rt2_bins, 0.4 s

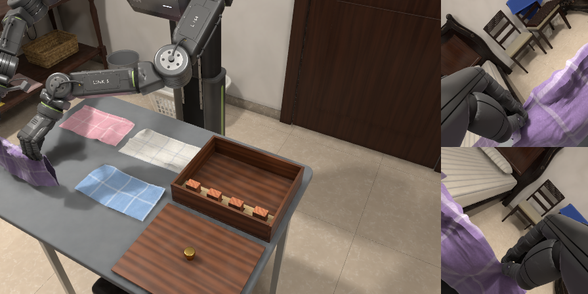R 639 -223 142, 20 3 -98, 97 15 21, 0, tips 13 33 103, 18 41 105, 3 37 105, -10 38 102, -24 40 92. L 639 -55 141, 20 -3 -98, -97 15 -21, 0, tips 12 -36 102, 18 -38 104, 3 -40 106, -11 -38 102, -23 -40 92. Base. Camera 1071 759 848, -66 -36 -66, -48 88 0

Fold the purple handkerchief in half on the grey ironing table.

0 116 128 119 128 124 128 255 128 128 128 128 128 128 128 128 128 128 128 128 128 128 128 115 128 120 129 124 128 255 128 128 128 128 128 128 128 128 128 128 128 128 128 128 128 128 128 128
